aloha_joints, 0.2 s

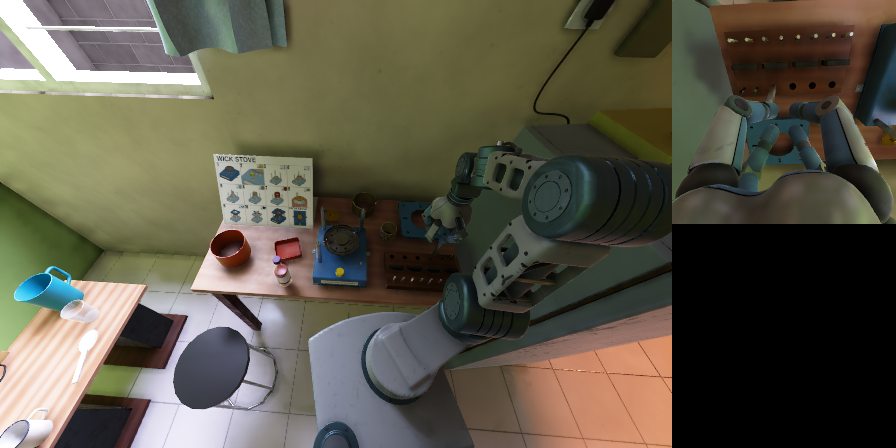R joints 73 -54 -1 130 0 51 -47, 369 -249 171, 0 0 -100, 89 46 0, 27, tips 0 -23 157, 23 0 158, 0 23 157, -23 0 157. Torso joints 485. Base. Head -11 52. Camera 13 148 773, 60 -12 -79, -19 -98 0
[1.279, -0.945, -0.025, 2.269, -0.005, 0.895, -0.813, 0.17, 0.000, -0.023, 0.157, 0.023, 0.000, 0.158, 0.000, 0.023, 0.157, -0.023, 0.000, 0.157, 0.485, 0.000, 0.000, 0.000, -0.192, 0.913]

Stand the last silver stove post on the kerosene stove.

[1.344, -0.959, 0.040, 2.294, 0.007, 0.803, -1.134, 0.17, 0.000, -0.023, 0.157, 0.023, 0.000, 0.158, 0.000, 0.022, 0.157, -0.022, 0.000, 0.157, 0.485, 0.000, 0.000, 0.000, -0.190, 0.912]
